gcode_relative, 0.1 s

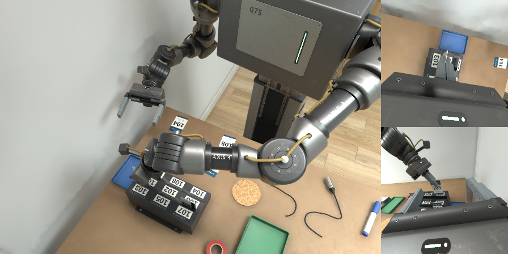R 421 -285 232, 93 37 -7, 37 -93 3, 110. L 546 -177 167, 8 -49 -87, -99 -15 0, 0. Base. Camera 783 219 964, -47 -37 -80, -59 80 -3

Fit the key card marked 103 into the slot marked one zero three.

T2 G91 G1 X10.6 Y1.4 Z-0.5
